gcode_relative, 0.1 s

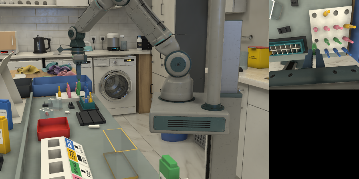R 563 -169 132, 1 -1 -100, 40 -92 1, 8. Base. Camera 110 1258 381, 11 -97 -21, -99 -11 -1

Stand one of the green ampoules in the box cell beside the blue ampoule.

G91 G1 X-9.6 Y19.7 Z1.5 A0.0 B0.0 C0.0 S6.5
